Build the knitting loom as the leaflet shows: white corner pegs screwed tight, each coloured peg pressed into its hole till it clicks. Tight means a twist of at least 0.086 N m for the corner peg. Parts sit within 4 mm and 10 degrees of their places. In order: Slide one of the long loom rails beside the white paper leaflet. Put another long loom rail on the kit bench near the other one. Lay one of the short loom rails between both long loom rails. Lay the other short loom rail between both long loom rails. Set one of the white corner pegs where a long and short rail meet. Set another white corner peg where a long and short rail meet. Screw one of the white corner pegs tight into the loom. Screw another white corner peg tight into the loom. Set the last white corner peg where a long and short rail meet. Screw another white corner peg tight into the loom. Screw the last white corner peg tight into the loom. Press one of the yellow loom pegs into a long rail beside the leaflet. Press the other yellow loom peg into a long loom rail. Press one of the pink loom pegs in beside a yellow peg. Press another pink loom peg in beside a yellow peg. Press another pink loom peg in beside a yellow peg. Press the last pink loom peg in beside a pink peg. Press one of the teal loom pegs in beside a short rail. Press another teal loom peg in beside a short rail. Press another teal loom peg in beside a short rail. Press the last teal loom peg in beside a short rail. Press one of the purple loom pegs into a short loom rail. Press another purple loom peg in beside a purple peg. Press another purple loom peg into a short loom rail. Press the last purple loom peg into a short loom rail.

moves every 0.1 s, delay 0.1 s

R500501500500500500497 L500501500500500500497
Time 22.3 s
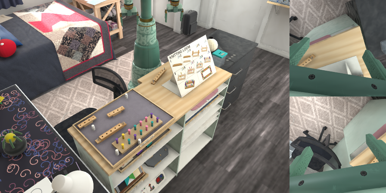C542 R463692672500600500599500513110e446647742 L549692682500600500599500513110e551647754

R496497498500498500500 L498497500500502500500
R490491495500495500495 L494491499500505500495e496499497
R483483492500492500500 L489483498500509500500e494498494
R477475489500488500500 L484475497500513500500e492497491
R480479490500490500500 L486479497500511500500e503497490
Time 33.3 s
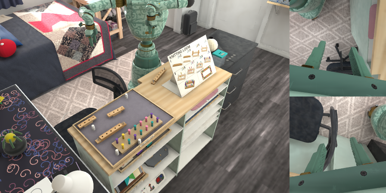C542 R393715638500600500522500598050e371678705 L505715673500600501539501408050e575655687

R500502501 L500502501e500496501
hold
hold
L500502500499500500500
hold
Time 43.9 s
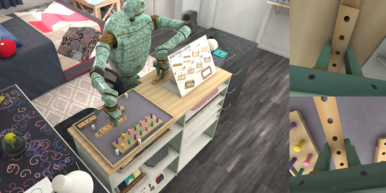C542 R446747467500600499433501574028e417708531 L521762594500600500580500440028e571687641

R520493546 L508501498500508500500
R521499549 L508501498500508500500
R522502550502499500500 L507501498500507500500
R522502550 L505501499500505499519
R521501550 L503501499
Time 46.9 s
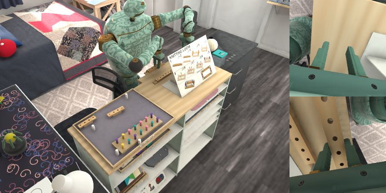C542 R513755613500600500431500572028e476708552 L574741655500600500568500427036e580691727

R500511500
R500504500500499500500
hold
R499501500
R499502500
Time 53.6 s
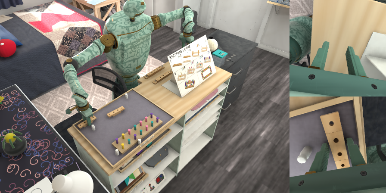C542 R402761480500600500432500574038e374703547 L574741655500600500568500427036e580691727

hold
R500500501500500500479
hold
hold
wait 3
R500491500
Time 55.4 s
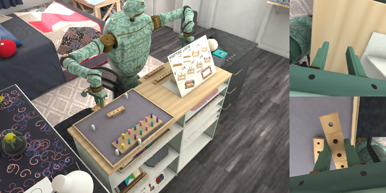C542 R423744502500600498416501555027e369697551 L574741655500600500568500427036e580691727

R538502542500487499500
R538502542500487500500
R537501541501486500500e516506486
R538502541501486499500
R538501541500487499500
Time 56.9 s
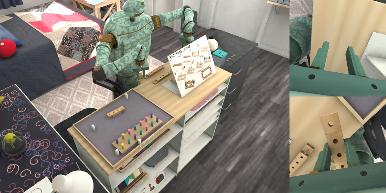C542 R488744570502600497402502479027e432707531 L574741655500600500568500427036e580691727

R537500540500487500500e559500514
R537500540500487500500
R537501540500486499500
R537501540500486499500
R537501540500487499500e548501531
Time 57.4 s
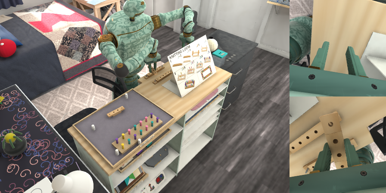C542 R506744589502600496410501457027e458707539 L574741655500600500568500427036e580691727

R538501540500487499500e544503534
R538501540500487499500e541503537
R536503538500488499500e536505538
R529513531500490499500e526513533
R521522522500492499500e515521526
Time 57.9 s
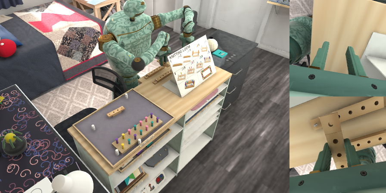C542 R529745613503600496425499434027e484711562 L574741655500600500568500427036e580691727

R511524511
R503521503
R500513500
hold
hold
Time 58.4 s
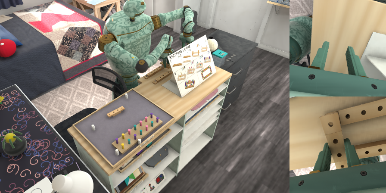C542 R533755617504600496428500430027e485719566 L574741655500600500568500427036e580691727

hold
hold
hold
R500501499
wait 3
R499506500499499499500
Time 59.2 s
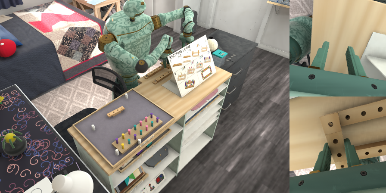C542 R533755617504600496428500431027e485719566 L574741655500600500568500427036e580691727

R499510501
R499510501499499499500
R500509501
R500508500
R500507500
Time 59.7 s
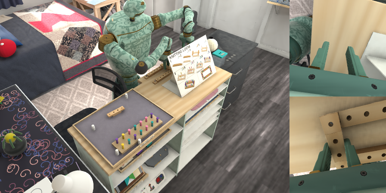C542 R533759617505600495429500429027e484722567 L574741655500600500568500427036e580691727

R499505501
R498503502501500501500
R498501501502500502500
R499501501502500502500
R500502500502499502500
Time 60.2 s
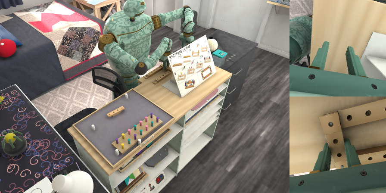C542 R532760618503600497429500430027e484724567 L574741655500600500568500427036e580691727

R500503500502499502500
R500504500
R500505500
R499506500
R499505500
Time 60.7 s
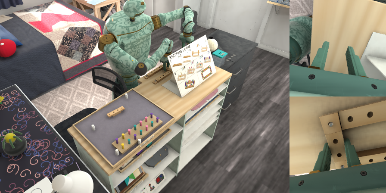C542 R533762618501600499430500429027e483726567 L574741655500600500568500427036e580691727

R500503500
hold
hold
R500502500500500500517
hold
hold
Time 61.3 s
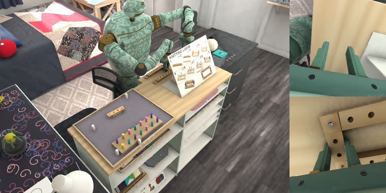C542 R533763618501600499430500429027e483726567 L574741655500600500568500427036e580691727

hold
hold
hold
hold
hold
R500495501
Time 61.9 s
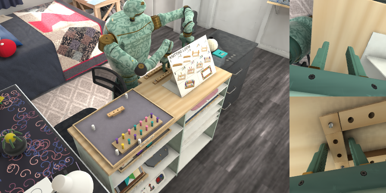C542 R533763617501600499430500429044e483726567 L574741655500600500568500427036e580691727

R500486501e504488498
R499476500
R498466498500501500500
R492465490500504500500
R482472477500510500500
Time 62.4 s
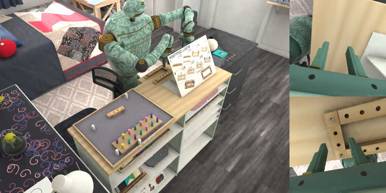C542 R532750617501600499429500430044e485717565 L574741655500600500568500427036e580691727

R474483465501514500500e475478465
R470494460501516500500e467489463
R468500458500518501500e463492464
R468502457500518501500
R468502457500518501503
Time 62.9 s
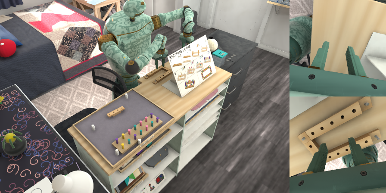C542 R517744597502600499412501453044e471708548 L574741655500600500568500427036e580691727

R468502457500518501500
R468502458500518501500e452495477
R468502457500517501500e450497481
R468502457500517501500e449496485
R468502457500518501500e449495489
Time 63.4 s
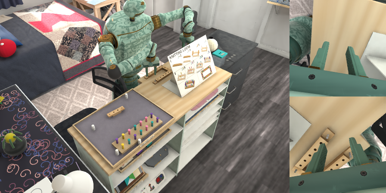C542 R498744571502600499401501488047e438706532 L574741655500600500568500427036e580691727

R468502457500518501500e449495492
R468502458500518501500e450496496
R468502458500518501500
R468501457500518501500
R467502457500517501500
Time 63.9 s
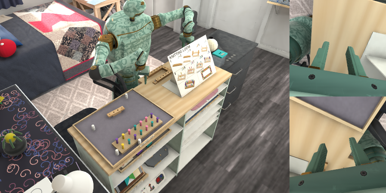C542 R482744551501600500402501519047e416706531 L574741655500600500568500427036e580691727

R468502457500517500500
R468501458499518500500
R468501458499518501500
R469501458500517501503
R469501458500517500500
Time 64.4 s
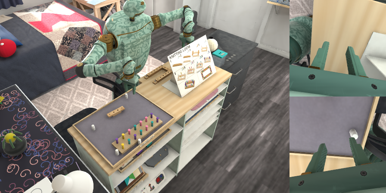C542 R463744525500600500415500553050e392703536 L574741655500600500568500427036e580691727

R468501458499517500500
R468502459499518501500
R471504461500517501500
R475507466500514500500 L500501500
R481511475499510500500
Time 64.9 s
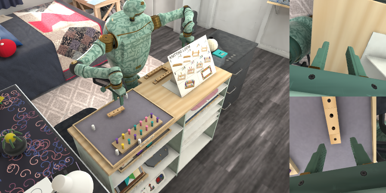C542 R448745505500600501434500575050e385702540 L574741655500600500568500427036e580691727

R489515487499506501500
R496513495
R500507499
hold
hold
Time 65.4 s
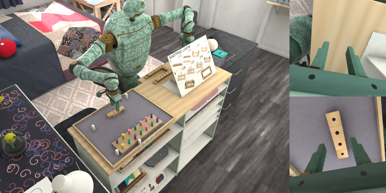C542 R444750500500600500440499580050e384703540 L574741655500600500568500427036e580691727

hold
hold
R499508500
R499515501
R500520501
R500522501
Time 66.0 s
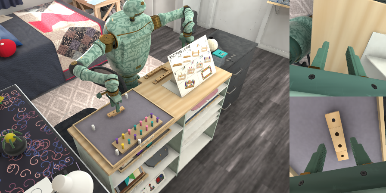C542 R444754500500600500440500580050e384705541 L574741655500600500568500427036e580691727

R500519501
R500514501
hold
R500503500
hold
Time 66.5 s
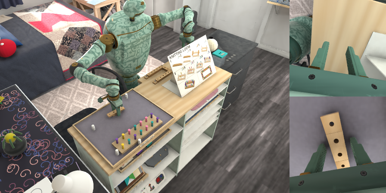C542 R444761500500600500440500580050e384706541 L574741655500600500568500427036e580691727

R499501500500500500466
hold
hold
hold
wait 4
R500492501
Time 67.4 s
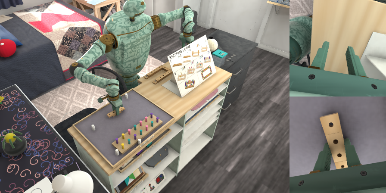C542 R444761500500600500440500580027e384706541 L574741655500600500568500427036e580691727

R500481501
R502470503500499499500
R504464507500496500500
R510472517500491500500
R517485526500485500500
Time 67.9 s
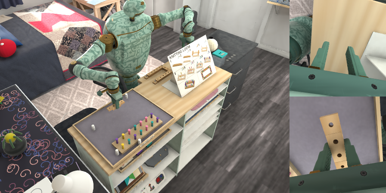C542 R445747502500600500436501577027e384703541 L574741655500600500568500427036e580691727

R520494530500483500500
R520499531500483500500
R520501531500482499500
R520501531500482499500
R520501531500483500500
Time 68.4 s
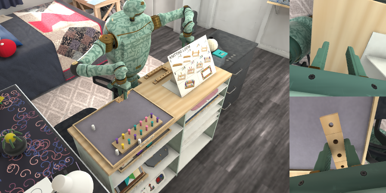C542 R457744520501600499413502550027e388703539 L574741655500600500568500427036e580691727

R520502531500483500500
R520502531500482500500
R520501531500482499500
R520501531499483499500
R519501531499483500500
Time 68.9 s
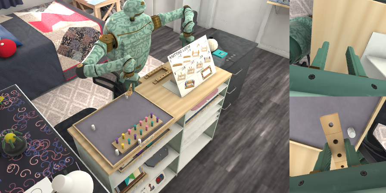C542 R468744536502600498402502521027e395705536 L574741655500600500568500427036e580691727

R519501531500483500500
R520501531500483500500
R520501530499482500500
R520501531500482500500
R519501531500483500500
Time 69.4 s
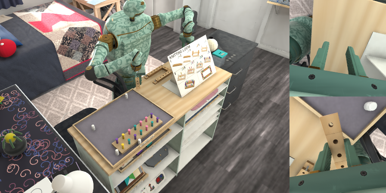C542 R479744553502600497401502488027e409707532 L574741655500600500568500427036e580691727

R519501530499483499500
R520501531499483499500
R520501531500483500500
R519501531500483500500
R519501531499482500500
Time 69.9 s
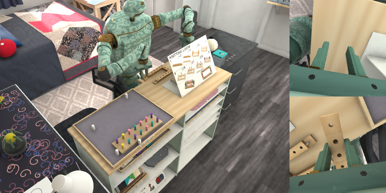C542 R490744569503600496410501456027e428708531 L574741655500600500568500427036e580691727

R520500531499482500500
R519503529499483500500
R515513524500487499500e527514511
R510523517500491499500e517524510
R505524509
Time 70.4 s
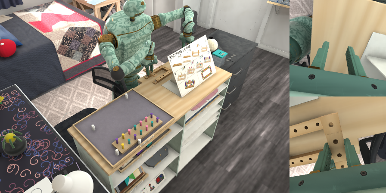C542 R500748584504600496427500431027e448711536 L574741655500600500568500427036e580691727

R501519503500498500500
R500511500
hold
R499501500
hold
hold
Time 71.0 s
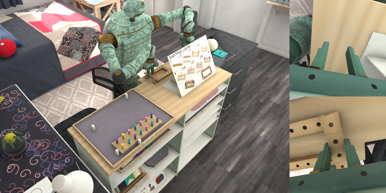C542 R501755585504600496430500429027e449719538 L574741655500600500568500427036e580691727

hold
R499505501500501499500
R499509501499502499500
R499509501
R500506500
R500504500
